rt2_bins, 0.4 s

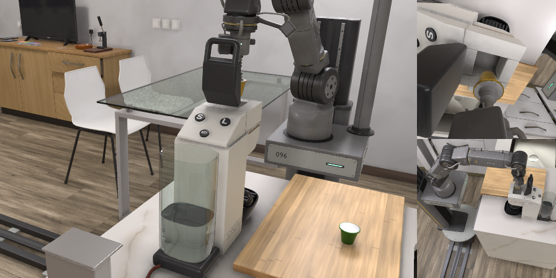R 600 -59 315, 0 0 -100, -88 -48 0, 0. Camera 1377 227 489, -86 -38 -34, -42 91 4

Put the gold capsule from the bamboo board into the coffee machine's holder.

0 128 121 127 128 128 128 255
